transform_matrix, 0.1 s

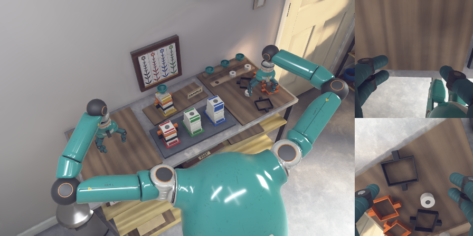R 512 -332 137, 0 1 -100, 17 99 1, 96, tips 0 -57 145, 12 56 147, -12 56 147. L 338 416 181, 0 0 -100, 28 -96 0, 70, tips 0 45 145, 12 -43 147, -12 -43 147. Base. Camera -364 192 1117, 64 -6 -77, -19 -98 -8
right matrix: -0.985 0.170 0.004 0.512 0.170 0.985 0.006 -0.332 -0.003 0.006 -1.000 0.137; gripper: 0.096; thumb: 0.000 -0.057 0.145; index: 0.012 0.056 0.147; middle: -0.012 0.056 0.147
left matrix: 0.959 0.284 0.003 0.338 0.284 -0.959 0.002 0.416 0.003 -0.001 -1.000 0.181; gripper: 0.070; thumb: 0.000 0.045 0.145; index: 0.012 -0.043 0.147; middle: -0.012 -0.043 0.147
base: 0.000 0.000 0.000

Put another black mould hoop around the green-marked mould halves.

right matrix: -0.996 0.092 0.005 0.516 0.092 0.996 -0.003 -0.355 -0.005 -0.002 -1.000 0.109; gripper: 0.097
left matrix: 0.959 0.284 0.002 0.338 0.284 -0.959 0.002 0.416 0.003 -0.001 -1.000 0.181; gripper: 0.071; thumb: 0.000 0.046 0.145
